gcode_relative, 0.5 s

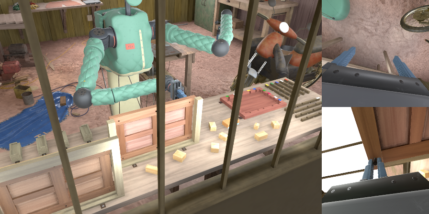R 847 -44 272, 100 -9 0, 0 0 -100, 12. L 247 768 282, 0 0 -100, 0 100 0, 110. Base. Camera 1906 -812 1038, -73 43 -54, 51 86 0

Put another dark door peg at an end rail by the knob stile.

T1 G91 G1 X13.3 Y-0.7 Z-0.2 A0.0 B0.0 C0.0 S0.0
